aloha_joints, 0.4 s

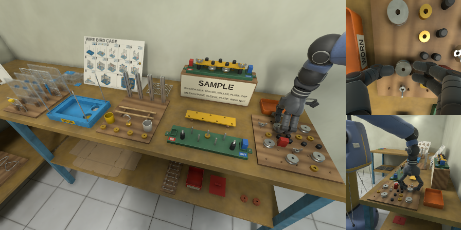R joints 118 36 -127 102 -66 18 -33, 786 -252 17, 0 1 -100, -100 -9 0, 41, tips 0 -32 158, 15 30 160, -15 31 160. Torso joints 581. Camera 135 24 544, 69 27 -67, 36 -93 -1
[2.062, 0.628, -2.224, 1.784, -1.145, 0.307, -0.568, 0.27, 0.000, -0.032, 0.158, 0.015, 0.030, 0.160, -0.015, 0.031, 0.160, 0.581]

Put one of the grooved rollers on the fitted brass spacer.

[2.062, 0.628, -2.224, 1.784, -1.146, 0.307, -0.568, 0.18, 0.000, -0.026, 0.159, 0.015, 0.022, 0.160, -0.015, 0.023, 0.160, 0.581]
